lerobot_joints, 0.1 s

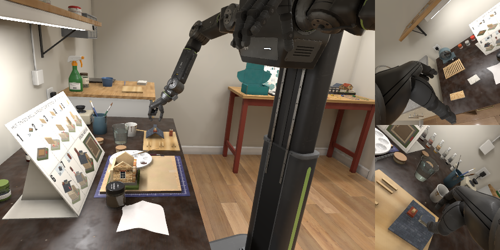R joints 1 85 -65 96 -28 -22 128, 311 -497 94, 0 1 -100, 97 -26 0, 18, tips 13 18 104, 13 60 105, 6 36 62, -8 34 55, -18 32 49. L joints -58 81 78 131 79 -77 33, 399 373 487, 0 0 -100, -100 0 0, 81, tips 13 10 103, 18 -89 104, 3 -90 105, -11 -90 102, -24 -88 86. Torso joints 887. Base. Camera 667 704 478, -39 -87 -31, -92 39 7
{"right_j1.pos": 1.3, "right_j2.pos": 84.6, "right_j3.pos": -65.1, "right_j4.pos": 96.4, "right_j5.pos": -28.2, "right_j6.pos": -22.1, "right_j7.pos": 127.7, "right_grip.pos": 22, "right_thumb_x.pos": 12.7, "right_thumb_y.pos": 17.9, "right_thumb_z.pos": 104.0, "right_index_x.pos": 12.9, "right_index_y.pos": 60.1, "right_index_z.pos": 105.2, "right_middle_x.pos": 5.6, "right_middle_y.pos": 36.4, "right_middle_z.pos": 62.3, "right_ring_x.pos": -8.2, "right_ring_y.pos": 33.9, "right_ring_z.pos": 55.2, "right_little_x.pos": -17.8, "right_little_y.pos": 32.4, "right_little_z.pos": 49.5, "left_j1.pos": -58.2, "left_j2.pos": 80.9, "left_j3.pos": 77.8, "left_j4.pos": 131.3, "left_j5.pos": 79.1, "left_j6.pos": -76.5, "left_j7.pos": 33.4, "left_grip.pos": 100, "left_thumb_x.pos": 12.6, "left_thumb_y.pos": 10.4, "left_thumb_z.pos": 103.3, "left_index_x.pos": 17.7, "left_index_y.pos": -89.1, "left_index_z.pos": 104.2, "left_middle_x.pos": 3.4, "left_middle_y.pos": -89.6, "left_middle_z.pos": 105.2, "left_ring_x.pos": -10.5, "left_ring_y.pos": -90.1, "left_ring_z.pos": 102.1, "left_little_x.pos": -23.6, "left_little_y.pos": -87.9, "left_little_z.pos": 85.7, "t1.pos": 887.1, "forward.pos": 0.0, "left.pos": 0.0, "turn_left.pos": 0.0}

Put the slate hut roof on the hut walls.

{"right_j1.pos": 1.1, "right_j2.pos": 81.7, "right_j3.pos": -65.0, "right_j4.pos": 93.4, "right_j5.pos": -29.5, "right_j6.pos": -22.0, "right_j7.pos": 128.1, "right_grip.pos": 22, "right_thumb_x.pos": 12.8, "right_thumb_y.pos": 17.7, "right_thumb_z.pos": 104.0, "right_index_x.pos": 12.9, "right_index_y.pos": 60.1, "right_index_z.pos": 105.2, "right_middle_x.pos": 5.6, "right_middle_y.pos": 36.3, "right_middle_z.pos": 62.3, "right_ring_x.pos": -8.3, "right_ring_y.pos": 33.7, "right_ring_z.pos": 54.5, "right_little_x.pos": -17.6, "right_little_y.pos": 32.4, "right_little_z.pos": 49.6, "left_j1.pos": -58.2, "left_j2.pos": 80.9, "left_j3.pos": 77.8, "left_j4.pos": 131.3, "left_j5.pos": 79.0, "left_j6.pos": -76.5, "left_j7.pos": 33.4, "left_grip.pos": 100, "left_thumb_x.pos": 12.6, "left_thumb_y.pos": 10.4, "left_thumb_z.pos": 103.3, "left_index_x.pos": 17.7, "left_index_y.pos": -89.1, "left_index_z.pos": 104.2, "left_middle_x.pos": 3.3, "left_middle_y.pos": -89.6, "left_middle_z.pos": 105.2, "left_ring_x.pos": -10.5, "left_ring_y.pos": -90.1, "left_ring_z.pos": 102.1, "left_little_x.pos": -23.6, "left_little_y.pos": -87.9, "left_little_z.pos": 85.7, "t1.pos": 887.2, "forward.pos": -0.1, "left.pos": -0.1, "turn_left.pos": 0.0}
